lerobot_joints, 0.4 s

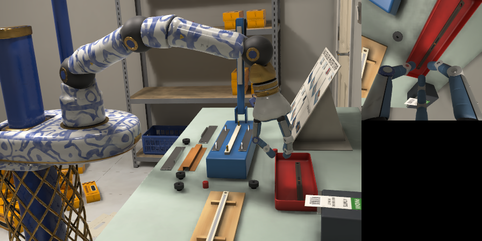R joints 31 64 29 46 -24 64 -13, 708 -212 982, 21 1 -98, 98 5 21, 29, tips 0 -23 146, 19 11 146, -19 11 146. Torso joints 594. Base. Camera 764 -1236 1367, -28 92 -28, 96 27 -7
{"j1.pos": 30.6, "j2.pos": 63.5, "j3.pos": 29.4, "j4.pos": 45.6, "j5.pos": -24.2, "j6.pos": 63.9, "j7.pos": -13.4, "grip.pos": 20, "thumb_x.pos": 0.0, "thumb_y.pos": -23.0, "thumb_z.pos": 146.4, "index_x.pos": 19.2, "index_y.pos": 11.1, "index_z.pos": 146.2, "middle_x.pos": -19.1, "middle_y.pos": 10.9, "middle_z.pos": 146.2, "t1.pos": 593.9, "forward.pos": 0.0, "left.pos": 0.0, "turn_left.pos": 0.0}

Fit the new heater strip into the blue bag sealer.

{"j1.pos": 38.9, "j2.pos": 63.6, "j3.pos": 30.6, "j4.pos": 44.9, "j5.pos": -26.1, "j6.pos": 71.5, "j7.pos": -19.9, "grip.pos": 21, "thumb_x.pos": 0.0, "thumb_y.pos": -23.2, "thumb_z.pos": 146.4, "index_x.pos": 19.5, "index_y.pos": 11.4, "index_z.pos": 146.2, "middle_x.pos": -19.4, "middle_y.pos": 10.9, "middle_z.pos": 146.2, "t1.pos": 593.5, "forward.pos": 0.0, "left.pos": 0.3, "turn_left.pos": 0.0}
